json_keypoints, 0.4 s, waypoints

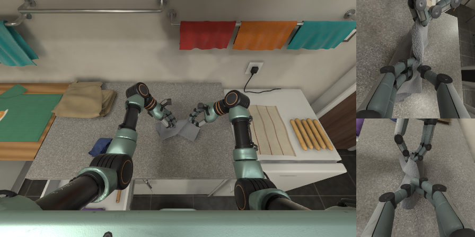R 542 -69 279, 16 64 -76, 98 -1 20, 0, tips 0 -7 146, 12 -2 146, -12 8 148. L 537 27 245, -13 -58 -80, -97 -7 21, 0, tips 0 8 147, 12 -7 148, -12 -6 148. Base. Head 0 56. Camera 125 0 911, 55 0 -83, 0 -100 0
{"right": {"points": [522.9, -144.8, 369.9, 531.8, -68.5, 277.2, 551.4, -68.6, 281.1], "thumb": [0.0, -6.6, 146.0], "index": [11.5, -2.2, 145.6], "middle": [-11.5, 7.6, 147.9]}, "left": {"points": [553.2, 96.8, 341.5, 527.4, 26.4, 247.3, 546.9, 27.8, 243.0], "thumb": [0.0, 8.2, 146.8], "index": [11.5, -7.3, 147.7], "middle": [-11.5, -6.5, 148.1]}, "base": [0.0, 0.0, 0.000], "head": [0.000, 0.980]}

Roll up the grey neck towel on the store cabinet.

{"right": {"points": [520.5, -140.8, 369.9, 527.7, -66.5, 275.3, 547.4, -66.6, 278.9], "thumb": [0.0, 11.1, 137.2], "index": [11.5, -11.9, 140.8], "middle": [-11.5, -8.3, 141.0]}, "left": {"points": [535.8, 104.0, 357.9, 521.2, 32.7, 262.0, 541.1, 33.6, 260.4], "thumb": [0.0, -12.4, 136.4], "index": [11.5, 7.9, 140.4], "middle": [-11.5, 9.2, 140.4]}, "base": [-0.8, -0.1, 0.000]}
